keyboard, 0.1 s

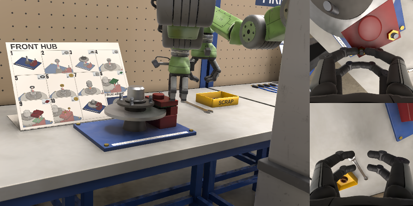R 187 225 1287, 0 100 0, -100 0 -5, 26, tips 19 -21 131, 18 21 130, -18 21 130, -18 -21 130. L 86 262 1117, 0 100 -1, -3 1 100, 11, tips 19 13 130, 18 -14 131, -18 -6 129, -18 4 130. Base. Camera 364, 1 24 97, 100 -5 0

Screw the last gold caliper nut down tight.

R> x1 L> s1 e3 x11
